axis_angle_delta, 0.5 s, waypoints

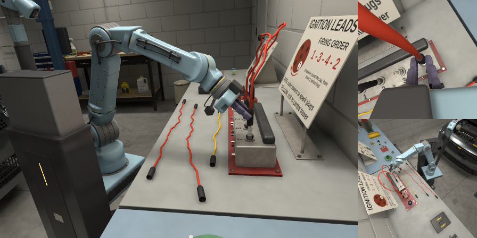R 45 -619 159, 3 -74 -67, -100 -4 -1, 15. Base. Camera -602 -761 409, 81 46 -37, 46 -88 -9

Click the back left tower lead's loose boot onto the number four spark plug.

position: 0.1 0.1 -1.2; gripper: 0.0
base: 0.0 0.0 0.0
